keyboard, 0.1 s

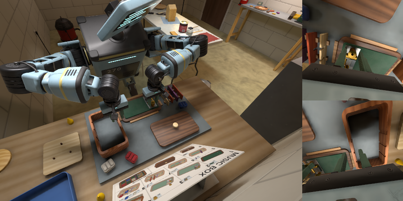R -144 561 367, -1 100 1, -88 0 -47, 36. L 31 610 509, 1 100 1, -87 1 -50, 36. Base. Camera 681, 3 76 65, 100 -3 0

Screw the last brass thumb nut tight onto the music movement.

L> r1 q12
